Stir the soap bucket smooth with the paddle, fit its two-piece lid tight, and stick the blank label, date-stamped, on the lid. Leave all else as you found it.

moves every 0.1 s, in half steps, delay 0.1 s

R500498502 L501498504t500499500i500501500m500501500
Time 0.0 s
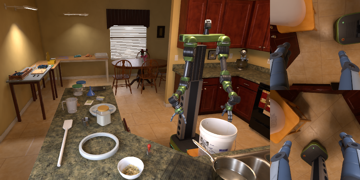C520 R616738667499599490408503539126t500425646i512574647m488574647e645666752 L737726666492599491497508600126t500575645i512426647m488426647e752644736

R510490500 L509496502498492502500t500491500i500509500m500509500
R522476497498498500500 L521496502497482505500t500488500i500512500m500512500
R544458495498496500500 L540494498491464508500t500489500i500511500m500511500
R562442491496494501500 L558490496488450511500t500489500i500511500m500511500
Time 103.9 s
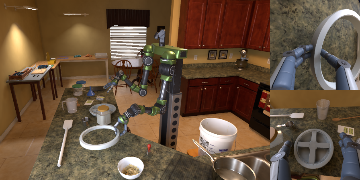C520 R424672720428564473465500594126t500425646i512574647m488574647e525691758 L472704560469586460407464493017t500519645i512486646m488484645e563690643

L596350470470576512500
L599360467468580513500
L599376465468580513500
L588402469471572510500
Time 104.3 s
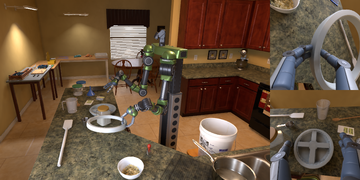C520 R424672720428564473465500594126t500425646i512574647m488574647e525691758 L486681555449578464415461535016t500519644i512486646m488484646e565689636

L572430475477558509500
L552454483485540507500
L529474492493524504500
L514488499
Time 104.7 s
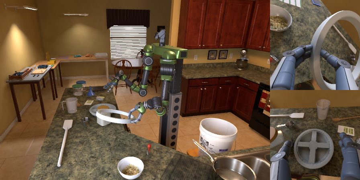C520 R424672720428564473465500594126t500425646i512574647m488574647e525691758 L496670551436572472432464564017t500519644i512486646m488484646e566686624

hold
hold
hold
hold
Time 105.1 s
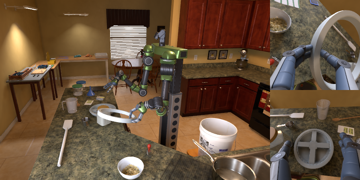C520 R424672720428564473465500594126t500425646i512574647m488574647e525691758 L497670551436572474434465566017t500519644i512486646m488484646e566685622

hold
L501498504
hold
Lt500474488m500522490
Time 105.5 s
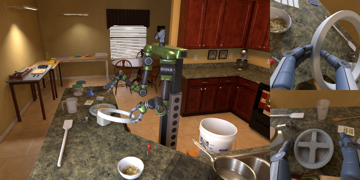C520 R424672720428564473465500594126t500425646i512574647m488574647e525691758 L497670551436572474434465566017t500519644i512486646m488484646e566685622

L501496504503500504500
hold
hold
hold
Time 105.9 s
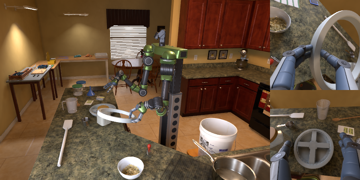C520 R424672720428564473465500594126t500425646i512574647m488574647e525691758 L497670551435572474434464566017t500519644i512486646m488484646e566685622

hold
B499500506
B496501516
B492501528
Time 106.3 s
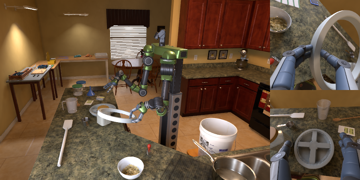C520 R424672719429564472464500593126t500425646i512574647m488574647e525691758 L499670551435572473433464565017t500519645i512486646m488484646e567685622

B488502539
B486502549
B484502558
B481502566
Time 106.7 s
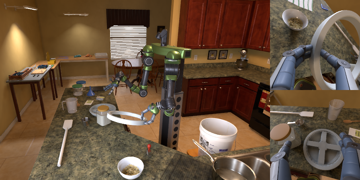C520 R430672701432564464453500588126t500425646i512574647m488574647e525691753 L525669544439571466426464556017t500519645i512486646m488484646e581685623

B479502573
B478503577
B478502580
B478502581
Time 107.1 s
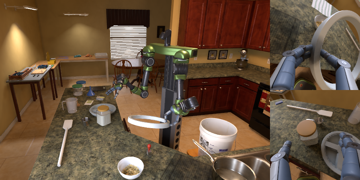C520 R445672673442564450435500576126t500425646i512574647m488574647e526691744 L571670539448571453415464539017t500519645i512486646m488484646e608685628

B478502580
B478503577
B479503573
B481502567
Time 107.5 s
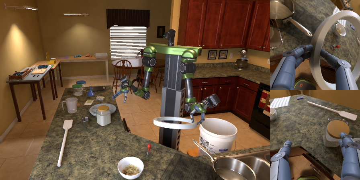C520 R467672646455564438419500559126t500425646i512574647m488574647e530691734 L620670545460571443409464519017t500519645i512486646m488484646e636685641

L499498504500498500500 B483502560
B486502551
B489502541
B492501530
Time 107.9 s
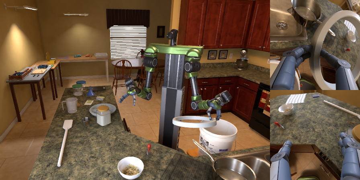C520 R487672631466564431411500545126t500425646i512574647m488574647e534691728 L655670557471572437407464502017t500519645i512486646m488484646e655685655

B495501519
B498500509
B499501508
L498496502 B497504516
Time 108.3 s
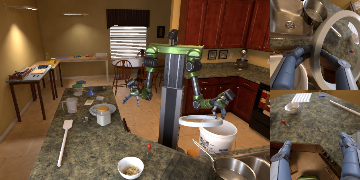C520 R493672627469564430409500540126t500425646i512574647m488574647e535691725 L664670561474572435407464497017t500519645i512486646m488484646e661685660

B495507528
B493509540
Lt500475488m500523489 B492511550
B490514559
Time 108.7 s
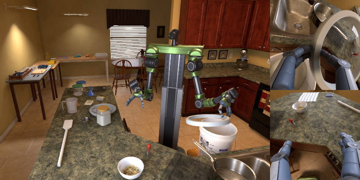C520 R506672618476564427405500532126t500425646i512574647m488574647e539691721 L683669569481572433407464489017t500519645i512486646m488484646e669685666

B489516567
B487516573
B487517577
B486517580
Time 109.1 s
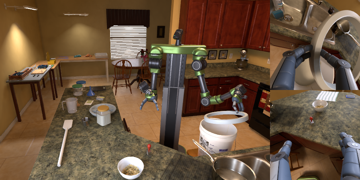C520 R538672603491564424401500512126t500425646i512574647m488574647e550691711 L722670590494572431411464471017t500519645i512486646m488484645e688685681

B486518581
B486518581
B487517578
B487516574
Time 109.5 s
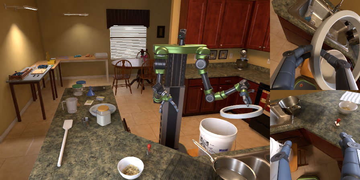C520 R580672595509564424401500489126t500425646i512574647m488574647e565691702 L761670625511572431421464451017t500519645i512486646m488484645e706685706

B488515567
B490514560
B492511551
B493509541
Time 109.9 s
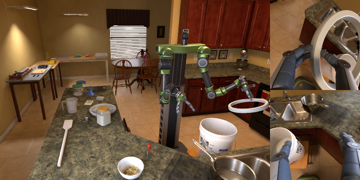C520 R614672595523564427405500470126t500425646i512574647m488574647e579691698 L786670660523572434432464436017t500519644i512486646m488484645e717685729

B495507530
B497504518
B499501507
hold
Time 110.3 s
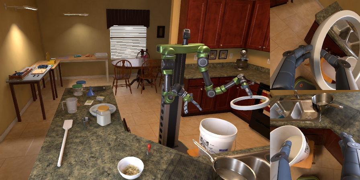C520 R627672597529564429407500463126t500425646i512574647m488574647e586691696 L794670675528572436437464431017t500519645i512486646m488484645e720685741

hold
hold
hold
L496498501
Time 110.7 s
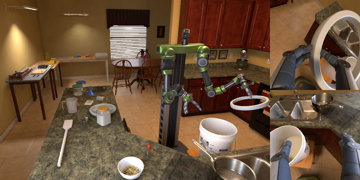C520 R626672596529564429407500463126t500425646i512574647m488574647e586691696 L793670674528572436437464431017t500519645i512486646m488484645e720685741

R499498496502500502500 L479500488500504502500
R498498490507500503500 L457504468503508504500
R498496482509500504500 L427510444506516507500
R497496478511500504500 L404516422508520511500
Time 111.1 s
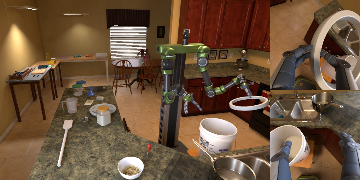C520 R627672596528566430407500463126t500425646i512574647m488574647e586690695 L790670672526573437436465432017t500519644i512486646m488484645e719685741

R499496474513500505500 L384520406511526512500
R500494469516500507500 L372522398513528512500
R501492467518500508500 L365522393513530514500
R502492463520500508500 L363522392513530514500
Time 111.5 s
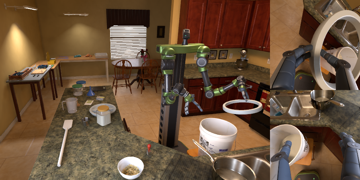C520 R627672591526572435407500463126t500425646i512574647m488574647e587689687 L772674657514578439429465439017t500519645i512486646m488484645e715686736

R502494463520500508500 L363522390511530514500t500475489i500521491m500523488
R502494463520500508500 L362522388511530514500
R501494467518500508500 L362524388511530514500
R500494469518500507500 L363524390513530514500
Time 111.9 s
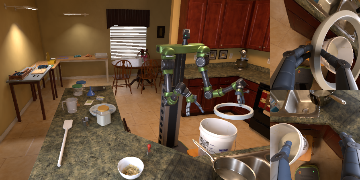C520 R628671585523580444407500463126t500425646i512574647m488574647e589685675 L750678639499583445422465449017t500519645i512487646m488485645e712686729

R501494473515500505500 L371522398511528514500
R499494478513500505500 L383518408511526512500
R501494484511500504500 L405514426508522511500
R500496488507500505500 L429510443506516507500
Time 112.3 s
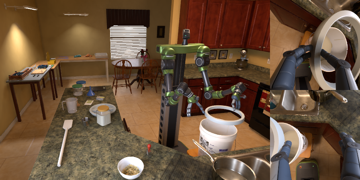C520 R628670580520585452407500463126t500425646i512574647m488574647e591680665 L728682621484587453417463459017t500520645i512487646m488485645e709683717

R501496494 L456506466501510506500
R500498498502502502500
R500498500 L491498496
hold
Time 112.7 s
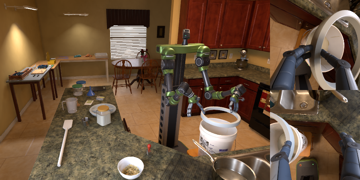C520 R628670579518587453407500463126t500425646i512574647m488574647e591679663 L722684616481587455416462462017t500520645i512487646m488485645e709682714

hold
L500498502500500502500
hold
hold
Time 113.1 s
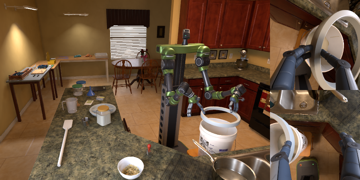C520 R628670579518587453407500463126t500425646i512574647m488574647e591679663 L722684616481587455416462462017t500520645i512487646m488485645e709682714

R501508504 L501522504
R503518504500498500500 L501546506
R504532501 L502574508498498500500
R506542501 L502588508
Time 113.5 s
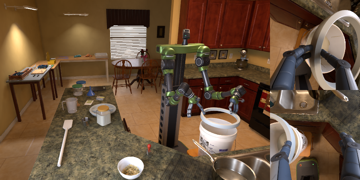C520 R628672579518587454407500463126t500425646i512574647m488574647e591680663 L722688616481587455416462462017t500520645i512487646m488485645e708682715

R508554500500498500500 L501584506
R508562500 L499570504500500500500
R510568500500496500500 L499554504
R510570500 L501544504500500500500
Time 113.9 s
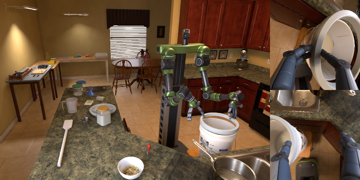C520 R629681579519587454408500462126t500425646i512574647m488574647e591682667 L722701617481587455416462462017t500520645i512487646m488485645e706684720

R510570500 L501536504
R510566500500498498500 L503530505498500502500
R508558500 L503528504497500505500
R506550501500498500500 L503526504
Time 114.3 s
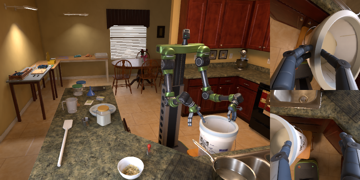C520 R631692578520587454408500461126t500425646i512574647m488574647e591684672 L723707617482587455416463462017t500520645i512487646m488485645e705685721

R504540501498498500500 L500526502497500507500
R504530501 L498524502
R502520502 L498518502497500505500
L499510504
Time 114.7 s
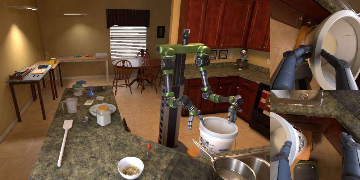C520 R632699578520587454408500460126t500425646i512574647m488574647e591685674 L723712617479587454417460462017t500520645i512487646m488485645e705685722

hold
hold
hold
hold
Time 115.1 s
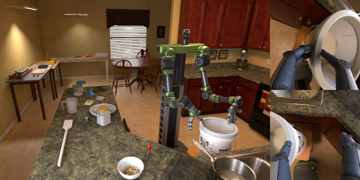C520 R632700578520586454409500460126t500425646i512574647m488574647e591685675 L723712617479586453417459462017t500520645i512487646m488485645e704686723

hold
L500500502
hold
hold
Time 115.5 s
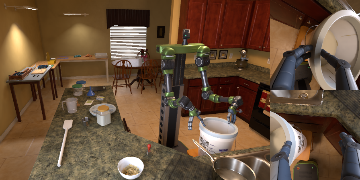C520 R632700578520586454409500460126t500425646i512574647m488574647e591685675 L723713617479586453417459462017t500520645i512487646m488485645e704686723

hold
R509504506
R520510510
R530518514
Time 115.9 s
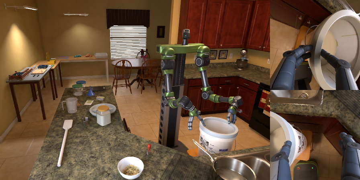C520 R633700578520586454409500460126t500425646i512574647m488574647e591685675 L723713617479586453417459462017t500520645i512487646m488485645e704686723

R530522516
R523524514
R514526509
R508528507 L498502502
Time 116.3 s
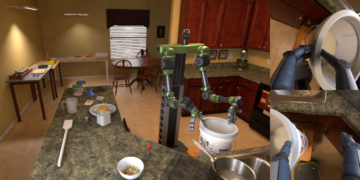C520 R637703580520586454408500460126t500425646i512574647m488574647e592686677 L723713617479586453417459462017t500520645i512487646m488485645e704686723

R503528505 L498504502
R501526504 L498510502
R500526502 L498516502
R500526502 L498522502
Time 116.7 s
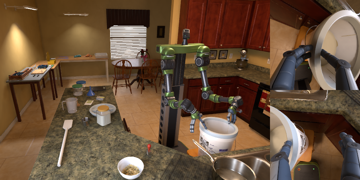C520 R638707580521586454408500460126t500425646i512574647m488574647e592686679 L723713617479586453417459463017t500520645i512487646m488485645e704686723

R500530502 L498526502
R502532502 L498528502
R502532502 L498530502t500471486m500517494
hold
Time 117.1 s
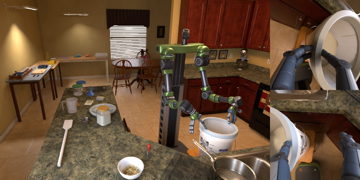C520 R637709580524585454408504460126t500423645i512574647m488574647e591686679 L723713617480585452417459463017t500521645i512488645m488486644e705685722

R505526503500498510500t500502501
R505514503 L496520501
R505502505t500503502 L496510503
R505488505t500504502 L496502503
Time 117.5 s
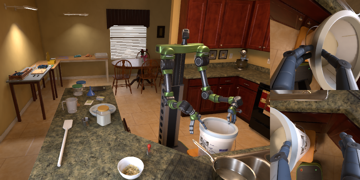C520 R637709580525586455408505460126t500423645i512574647m488574647e591686679 L723713617480586452417459463017t500521645i512488646m488486644e705686722

R505476503 L496496503
R503476504 L498494502
Li500520490m500518492
Rt500499500
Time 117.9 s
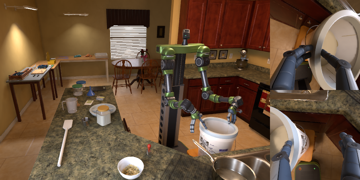C520 R638706580522587455409501459126t500426646i512574647m488574647e592686678 L723713617479586454417459462017t500520645i512487646m488485645e704686722

Rt500499499 L499496504
Rt500499499
Rt500499499
R498496502t500507500i500492500m500492500 L499498504500500500500t500485494i500511495m500510496
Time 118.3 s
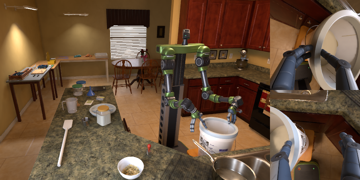C520 R638706580521587454409500459126t500426646i512574647m488574647e592686678 L723713617479586454417459462017t500520645i512487646m488485645e704686723

R498494502t500512500i500488500m500488500 Lt500501500i500501500m500501500
R498488502t500512500i500489500m500489500 Lt500502500i500499500m500499500
R500484502t500506500i500498500m500498500 L498496502t500503500i500497500m500497500
R500478502t500507501i500494501m500494501 Lt500503500i500496500m500496500
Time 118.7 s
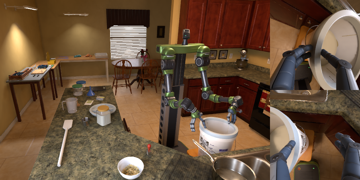C520 R638705580520587454409500459107t500437646i512562647m488562647e592686678 L723713617479586454417460462021t500523645i512485646m488484645e704686723

R500474502t500502500i500498500m500498500 Lt500507500i500488500m500491500
R498466502t500502499i500497499m500497499 L500484502t500515500i500480500m500483501
R498456502t500501500i500500499m500500499 L500460502t500522500i500475500m500476501
R495440507498500498500t500515501i500490501m500490501 L505430513496500493500t500526500i500472500m500472501
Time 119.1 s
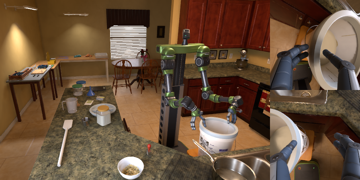C520 R638701581520586454409500459101t500441646i512559647m488559647e592686677 L723711617479586454417459462045t500533645i512471647m488472646e704686722

R491424514493500497500t500501500i500499500m500499500 L513402532489498478500t500524500i500475500m500475500
R480412533484502493500t500497499 L522384557480496461500t500514500m500483500
R465406556471504488500 L531372581470492445500
R455410571462504483500 L538372592464492436500
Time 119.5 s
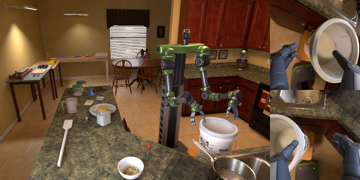C520 R636689583522584450409500460096t500443646i512557647m488557647e592685676 L726697622491585448413468464097t500558646i512444647m488444647e704686724

R454418575460504484500 L538378594464492434500
R460430563464502485500 L534396583467492441500
R469446549473502487500 L528418564476494454500
R480464533482502492500 L519444543483496469500
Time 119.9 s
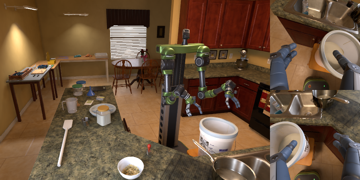C520 R630675594528569433408500461099t500441645i512558647m488558647e588689690 L732678636520571433407492463099t500559646i512443647m488442647e697690736

R490480519 L511468522492498481500
L504486511
R497496505
hold
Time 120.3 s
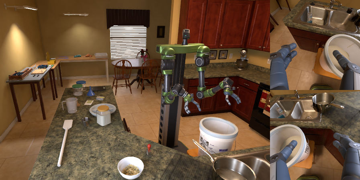C520 R628672596529565429407500462099t500441645i512558647m488558647e586691695 L735672640529565430407500462099t500559646i512442647m488442647e695691739

hold
hold
hold
L498500500498500500500
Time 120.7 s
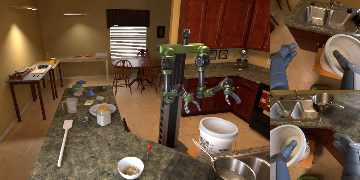C520 R628672596529564429407500462099t500441645i512558647m488558647e586691696 L735672640529565430407500462099t500559646i512442647m488442647e695691739

R500498500
R500498500498500500500
L498498500498500500500
hold
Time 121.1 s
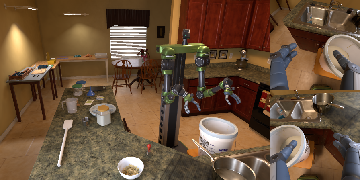C520 R628672596529564429407500462099t500441645i512558647m488558647e586691695 L734672639529564429407500462099t500559646i512442647m488442647e695691740

hold
hold
B499499498
B497498491
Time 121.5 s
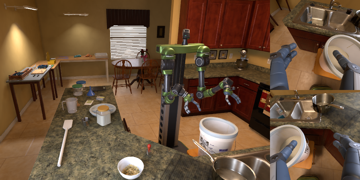C520 R628672596529564429407500462099t500441645i512558647m488558647e586691696 L734672639529564429407500462099t500559646i512442647m488442647e695691740

B493495482
B489493472
B486490463
B483488453
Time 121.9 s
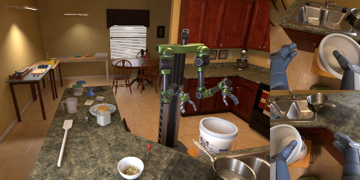C520 R616672598524564427405499468099t500441645i512558647m488558647e581691699 L725672635524564427405499468099t500559646i512442647m488442647e692691738

B479486445
B476485438
B474484432
B472482427
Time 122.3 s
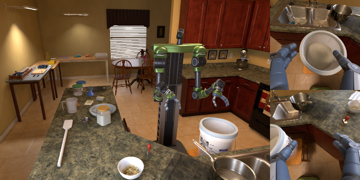C520 R582672609512564424401500484099t500441645i512558647m488558647e566691713 L695672627512564424401500484099t500559646i512442647m488442647e681691735

B470481422
B469480419
B468480417
B468480417
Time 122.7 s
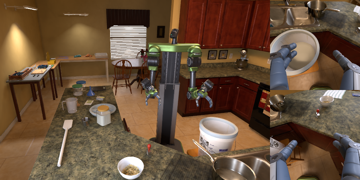C520 R539672633494564423400500507099t500441645i512558647m488558647e548691737 L654672624494564423400500507099t500559646i512442647m488442647e665691732

B468481417
B469481418
R504498501500500500500 B470481421
B471482425
